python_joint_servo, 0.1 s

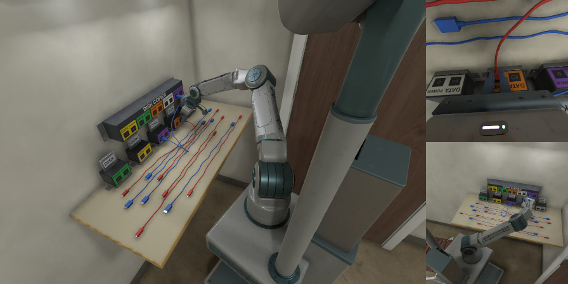R joints 56 57 56 83 -44 37 -11, 709 -208 46, 48 13 -87, -27 96 0, 11. Torso joints 472. Base. Camera -93 442 676, 52 -58 -62, -77 -64 -4
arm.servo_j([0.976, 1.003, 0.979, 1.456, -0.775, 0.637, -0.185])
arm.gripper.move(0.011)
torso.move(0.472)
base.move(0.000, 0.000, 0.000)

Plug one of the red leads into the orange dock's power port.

arm.servo_j([0.968, 1.007, 0.976, 1.448, -0.779, 0.628, -0.181])
arm.gripper.move(0.000)
